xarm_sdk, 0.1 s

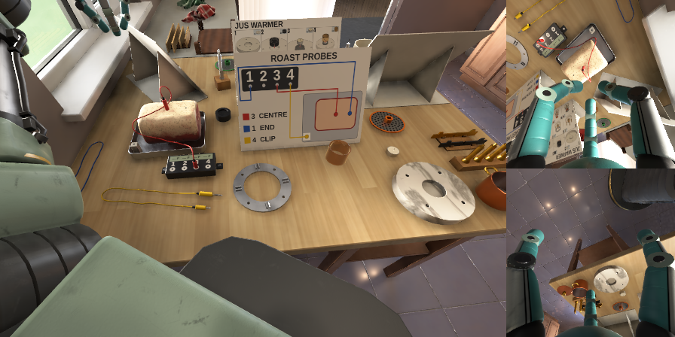R 334 -430 1123, 0 0 -100, 42 91 0, 142, tips 0 -82 147, 71 41 147, -71 41 147. L 489 586 1221, 0 0 -100, -41 91 0, 28, tips 0 22 146, 19 -11 147, -18 -11 146. Base. Head 25 51. Camera 94 33 1416, 57 27 -78, 43 -90 0
right.set_servo_cartesian([334.3, -429.5, 1122.8, 179.9, -0.1, 155.0])
right.set_gripper_position(850)
right.move_thumb(0.0, -81.8, 146.7)
right.move_index(70.7, 40.8, 146.7)
right.move_middle(-70.7, 40.8, 146.7)
left.set_servo_cartesian([489.1, 585.9, 1221.1, 179.9, -0.2, -155.8])
left.set_gripper_position(165)
left.move_thumb(0.0, 22.1, 146.4)
left.move_index(18.7, -11.2, 146.8)
left.move_middle(-18.5, -10.9, 146.5)
base.move(0.0, 0.0, 0.0)
head.move(25.3, 51.0)

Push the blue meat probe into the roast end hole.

right.set_servo_cartesian([334.4, -429.5, 1123.0, 179.9, -0.1, 155.0])
left.set_servo_cartesian([476.4, 598.4, 1222.9, 179.8, -0.3, -128.8])
left.set_gripper_position(163)
left.move_thumb(0.0, 21.8, 147.0)
left.move_index(19.1, -11.3, 146.9)
left.move_middle(-18.5, -11.0, 146.4)
base.move(0.0, -0.2, 0.0)
